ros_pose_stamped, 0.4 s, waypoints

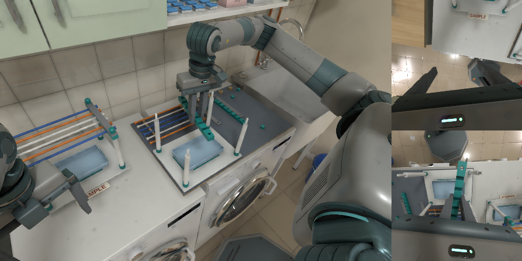R 514 -39 269, 0 0 -100, 47 88 0, 22. L 532 435 265, 0 0 -100, 0 -100 0, 128. Base. Camera 232 421 736, 37 -61 -70, -81 -58 7
right_pose: {position: {x: 0.5141, y: -0.0386, z: 0.2693}, orientation: {x: -0.241, y: -0.971, z: -0.001, w: 0.002}}
right_gripper: {position: 0.0216}
left_pose: {position: {x: 0.5322, y: 0.4354, z: 0.2645}, orientation: {x: 1.000, y: 0.001, z: -0.001, w: 0.001}}
left_gripper: {position: 0.1280}
base: {forward: 0.0000, left: 0.0000, turn_left: 0.000}

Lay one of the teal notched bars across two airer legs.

right_pose: {position: {x: 0.5544, y: 0.0340, z: 0.2502}, orientation: {x: -0.156, y: -0.988, z: 0.005, w: -0.015}}
right_gripper: {position: 0.0166}
left_pose: {position: {x: 0.5325, y: 0.4352, z: 0.2644}, orientation: {x: 1.000, y: 0.001, z: -0.001, w: 0.001}}
base: {forward: -0.0001, left: -0.0001, turn_left: 0.000}
